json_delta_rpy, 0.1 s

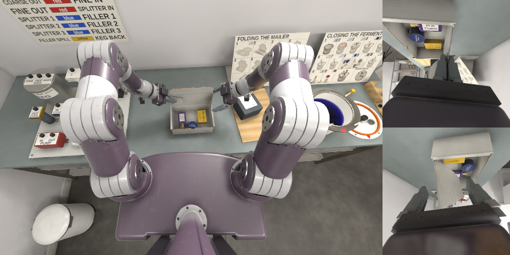R 465 -120 167, 10 63 -77, -98 -5 -17, 94. L 476 92 157, 17 -64 -75, 98 6 18, 8. Base. Head 0 66. Camera 3 0 870, 40 0 -91, 0 -100 0

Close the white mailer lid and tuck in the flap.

{"right": {"position": {"x": 0.7, "y": -13.7, "z": 16.1}, "rotation": {"roll": -2.6, "pitch": -0.4, "yaw": -0.6}, "grip": 1.00}, "left": {"grip": 0.00}}
